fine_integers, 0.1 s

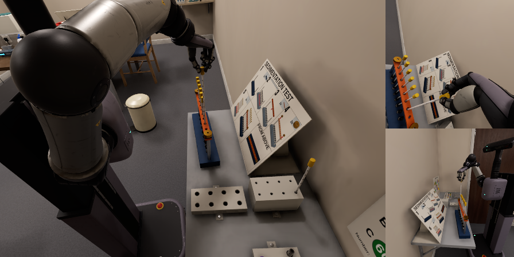R 388 73 1179, 3 0 -100, 92 39 3, 4, tips 13 30 104, 20 46 105, 5 48 105, -8 36 47. Base. Camera 310 -466 1437, 4 74 -67, 99 -14 -9
38832,7348,117894,17205,26037,259,410,1325,3016,10364,1986,4617,10527,535,4755,10480,-829,3601,4657,0,0,0

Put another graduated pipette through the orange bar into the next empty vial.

38793,7340,117263,17195,26038,267,0,1478,4109,9973,1854,4058,10312,489,4098,10180,-826,3558,4690,-3,-7,-2
